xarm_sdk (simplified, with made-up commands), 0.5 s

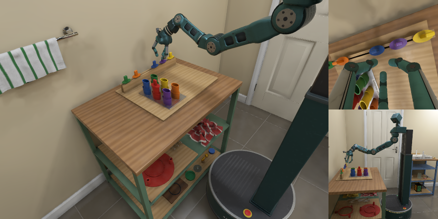R 736 17 155, 26 8 -96, -70 -67 -24, 30, tips 0 -24 153, 20 12 153, -20 12 152. Base. Camera -109 806 679, 56 -52 -65, -71 -70 -6
arm.set_servo_cartesian([736.1, 17.1, 154.8, -165.8, -6.7, -48.1])
arm.set_gripper_position(175)
arm.move_thumb(0.0, -23.8, 152.6)
arm.move_index(20.3, 11.7, 152.7)
arm.move_middle(-20.2, 11.7, 152.1)
base.move(0.0, 0.0, 0.0)

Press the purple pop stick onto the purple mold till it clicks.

arm.set_servo_cartesian([775.3, -35.8, 146.3, -164.1, -7.4, -67.1])
arm.set_gripper_position(177)
arm.move_thumb(0.0, -23.9, 152.6)
arm.move_index(19.8, 11.4, 152.2)
arm.move_middle(-20.3, 11.8, 152.0)
base.move(0.2, 0.0, 0.0)
